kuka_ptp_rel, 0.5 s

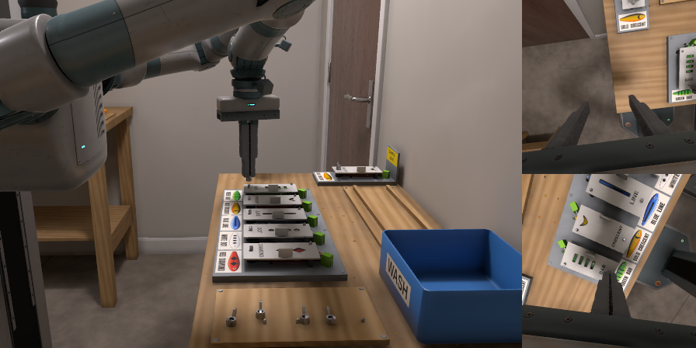R joints 112 3 -106 112 -74 69 -2, 436 91 61, 0 0 -100, -97 -26 0, 2. L joints 93 63 -73 128 104 -105 68, 449 325 135, 0 0 -100, 2 -100 0, 80. Torso joints 623. Base. Camera 427 -909 350, 4 96 -28, 100 -4 0

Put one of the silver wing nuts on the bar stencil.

R: PTP_REL {A1 -0.05, A2 0.19, A3 -0.07, A4 0.10, A5 -0.09, A6 -0.02, A7 -0.08}
R: GRIP(0.0)
